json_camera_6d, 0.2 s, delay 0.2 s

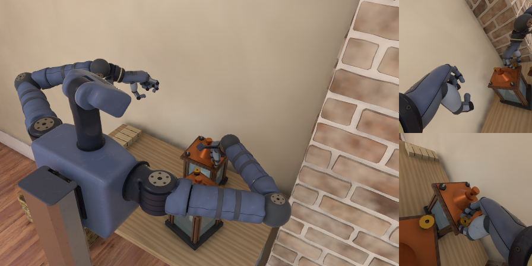R 65 121 1369, -8 76 65, -12 -65 75, 18, tips 14 31 124, 24 63 126, 6 64 125, -10 40 59, -21 39 54. L -202 -155 1353, 40 66 64, -89 46 8, 18, tips 17 -24 106, 17 -70 108, 6 -44 74, -10 -40 66, -21 -39 60. Base. Camera 1994, 7 -79 -61
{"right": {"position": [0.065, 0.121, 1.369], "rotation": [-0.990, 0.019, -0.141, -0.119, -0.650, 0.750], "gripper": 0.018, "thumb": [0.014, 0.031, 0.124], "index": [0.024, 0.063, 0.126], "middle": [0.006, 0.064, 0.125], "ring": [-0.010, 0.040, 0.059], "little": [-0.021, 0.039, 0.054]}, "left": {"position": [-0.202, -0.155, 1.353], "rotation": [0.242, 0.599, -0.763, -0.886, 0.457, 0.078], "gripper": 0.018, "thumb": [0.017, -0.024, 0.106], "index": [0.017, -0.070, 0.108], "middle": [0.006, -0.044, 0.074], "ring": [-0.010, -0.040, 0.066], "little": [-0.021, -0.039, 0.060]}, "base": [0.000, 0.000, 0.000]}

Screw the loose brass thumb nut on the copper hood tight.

{"right": {"position": [0.065, 0.120, 1.370], "rotation": [-0.825, -0.390, 0.409, 0.563, -0.513, 0.648], "gripper": 0.004, "thumb": [0.017, 0.038, 0.122], "index": [0.023, 0.056, 0.124], "middle": [0.006, 0.059, 0.123], "ring": [-0.011, 0.042, 0.056], "little": [-0.021, 0.040, 0.052]}, "left": {"position": [-0.202, -0.155, 1.352], "rotation": [0.242, 0.600, -0.763, -0.886, 0.458, 0.078], "gripper": 0.018, "thumb": [0.017, -0.023, 0.106], "index": [0.017, -0.071, 0.108], "middle": [0.007, -0.043, 0.074], "ring": [-0.010, -0.040, 0.066], "little": [-0.021, -0.039, 0.059]}, "base": [0.000, 0.000, 0.000]}
